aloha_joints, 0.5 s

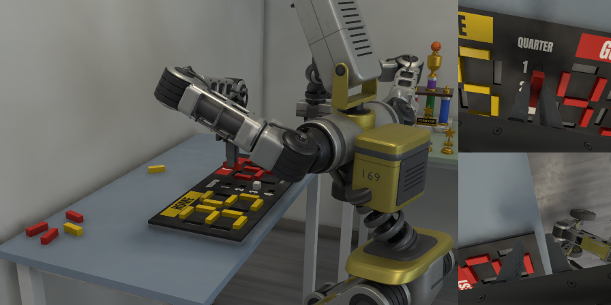R joints 135 66 -124 125 -72 87 123, 341 -268 98, 0 1 -100, -94 -35 -1, 33. L joints 119 26 -109 108 -66 78 92, 382 65 94, 0 1 -100, 28 -96 -1, 15. Torso joints 233. Base. Camera -615 1091 592, 67 -68 -31, -71 -70 0
[2.081, 0.446, -1.896, 1.889, -1.158, 1.364, 1.610, 0.14, 2.355, 1.159, -2.159, 2.185, -1.250, 1.520, 2.141, 0.30, 0.233, 0.000, 0.000, 0.000]

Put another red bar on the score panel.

[2.043, 0.063, -1.830, 1.626, -1.097, 1.345, 1.770, 0.00, 2.380, 1.238, -2.166, 2.168, -1.269, 1.579, 2.068, 0.30, 0.233, 0.000, 0.000, 0.000]
